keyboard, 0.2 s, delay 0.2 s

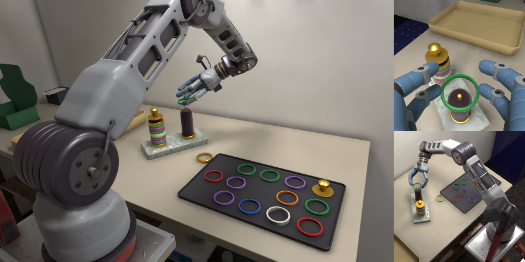R -73 330 984, -87 50 4, 4 0 100, 51, tips 18 -34 147, 18 33 146, -18 34 147, -18 -34 146. Base. Camera 524, -3 44 90, 100 7 0

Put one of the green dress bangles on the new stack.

> f34 middle 0 -1 0
